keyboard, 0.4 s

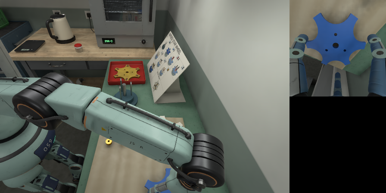R 115 527 117, -1 100 0, 100 1 1, 142, tips 0 -82 147, 71 41 147, -71 41 147. Base. Camera 631, 2 70 72, 100 -3 0

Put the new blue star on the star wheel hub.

> d1 f3
